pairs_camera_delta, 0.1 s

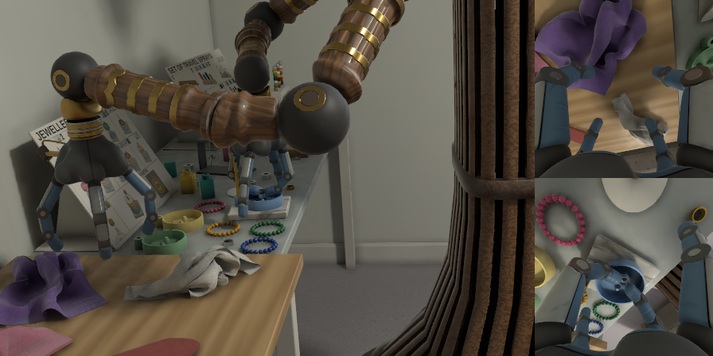R -10 39 1705, 9 95 29, 93 2 -37, 15, tips 0 -19 162, 121 0 175, 0 16 162, -121 0 174. L -293 99 1304, 9 95 29, -27 -26 93, 137, tips 0 78 179, 78 0 179, 0 -78 179, -78 0 179. Base. Camera 566, -9 -95 -29

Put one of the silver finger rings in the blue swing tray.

R: position x=+0 y=+1 z=+0 rotation rx=+0.0 ry=-0.9 rz=-0.3 grip=+1 thumb thumb_x=+0 thumb_y=-1 thumb_z=+0 index index_x=+1 index_y=+0 index_z=-1 ring ring_x=+0 ring_y=+0 ring_z=+0 | L: position x=+0 y=+0 z=+0 grip=+1 thumb thumb_x=+0 thumb_y=+0 thumb_z=+0 index index_x=+0 index_y=+0 index_z=+0 middle middle_x=+0 middle_y=+0 middle_z=+0 ring ring_x=+0 ring_y=+0 ring_z=+0 | base forward=+0 left=+0 turn_left=+0.0
